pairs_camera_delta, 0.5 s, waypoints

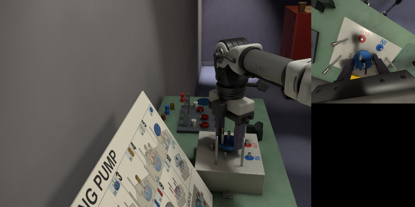R 186 91 786, 6 91 40, 49 33 -81, 57. Base. Camera 1348, -5 -91 -40

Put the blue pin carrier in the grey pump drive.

position x=+0 y=+9 z=+4 grip=-10 | base forward=+0 left=+0 turn_left=+0.0
